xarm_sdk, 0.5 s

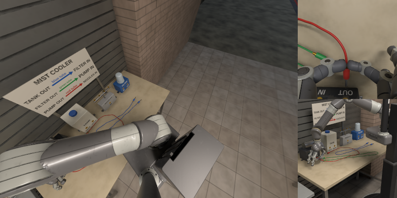R 339 554 55, 1 0 -100, -25 97 -1, 0, tips 0 -14 158, 30 95 176, 0 9 160, -30 94 176. Base. Camera -9 110 917, 39 -37 -84, -68 -73 0
arm.set_servo_cartesian([338.6, 554.0, 55.0, -179.6, 0.6, -165.5])
arm.set_gripper_position(0)
arm.move_thumb(0.0, -14.2, 157.6)
arm.move_index(30.3, 94.8, 176.1)
arm.move_middle(0.0, 9.2, 159.7)
arm.move_ring(-30.3, 94.5, 176.5)
base.move(0.0, 0.0, 0.0)

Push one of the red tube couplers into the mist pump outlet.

arm.set_servo_cartesian([346.4, 555.3, 47.8, -180.0, 0.9, -165.5])
arm.move_thumb(0.0, -10.2, 155.7)
arm.move_index(30.3, 93.4, 177.1)
arm.move_middle(0.0, 2.2, 156.8)
arm.move_ring(-30.3, 93.5, 176.4)
base.move(0.1, 0.0, 0.0)
